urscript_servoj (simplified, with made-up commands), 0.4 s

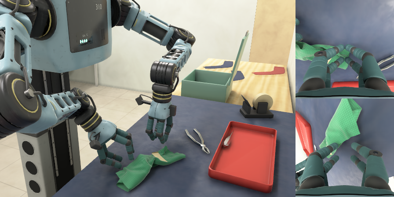R joints 58 46 -128 139 -12 -75 -84, 273 -86 35, 55 27 -79, -71 -34 -61, 30, tips 19 -23 131, 19 23 131, -19 23 131, -19 -23 131. L joints 62 28 -93 112 64 -85 -9, 333 42 53, -5 0 -100, 7 100 0, 0, tips 18 8 131, 19 -8 130, -19 -8 130, -19 8 130. Torso joints 810. Base. Camera 623 -688 485, -39 85 -35, 91 42 1
right: servoj([1.0203, 0.8005, -2.2320, 2.4195, -0.2120, -1.3006, -1.4730])
right: rq_move(187)
right: set_thumb([0.019, -0.023, 0.131])
right: set_index([0.019, 0.023, 0.131])
right: set_middle([-0.019, 0.023, 0.131])
right: set_ring([-0.019, -0.023, 0.131])
left: servoj([1.0857, 0.4876, -1.6305, 1.9478, 1.1093, -1.4782, -0.1485])
left: rq_move(254)
left: set_thumb([0.018, 0.008, 0.131])
left: set_index([0.019, -0.008, 0.130])
left: set_middle([-0.019, -0.008, 0.130])
left: set_ring([-0.019, 0.008, 0.130])
set_torso([0.810])
set_base([0.000, 0.000, 0.0000])

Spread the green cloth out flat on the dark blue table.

right: servoj([0.9031, 0.8215, -2.2192, 2.3845, -0.4388, -1.3090, -1.4501])
left: servoj([1.0714, 0.4988, -1.6213, 1.9483, 1.1003, -1.4749, -0.0723])
left: rq_move(248)
left: set_thumb([0.018, 0.009, 0.132])
left: set_index([0.019, -0.010, 0.131])
left: set_middle([-0.019, -0.010, 0.131])
left: set_ring([-0.019, 0.010, 0.131])
set_base([0.000, 0.000, -0.0001])
